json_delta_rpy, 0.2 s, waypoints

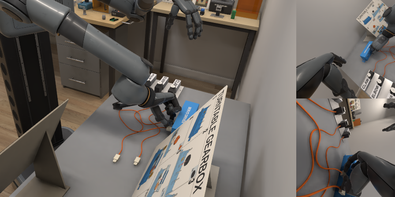R 670 146 29, 59 26 -77, -26 96 12, 1, tips 16 33 108, 25 55 109, 6 45 63, -14 43 56. L 491 354 246, 0 0 -100, -100 0 0, 96, tips 17 13 122, 29 -106 123, 6 -107 125, -18 -107 121. Base. Camera 1065 -431 564, -56 62 -55, 71 70 8

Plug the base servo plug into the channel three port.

{"right": {"position": {"x": 0.2, "y": 0.1, "z": -0.2}, "rotation": {"roll": 0.1, "pitch": -0.1, "yaw": -0.1}, "grip": 0.00, "thumb": {"thumb_x": 5.1, "thumb_y": 22.9, "thumb_z": -14.0}, "index": {"index_x": -2.0, "index_y": -19.0, "index_z": -14.1}, "middle": {"middle_x": 0.0, "middle_y": 0.0, "middle_z": 0.1}, "ring": {"ring_x": -0.1, "ring_y": 0.0, "ring_z": 0.1}}, "left": {"position": {"x": 1.3, "y": 0.7, "z": -0.9}, "rotation": {"roll": 0.0, "pitch": 0.1, "yaw": 0.0}}}
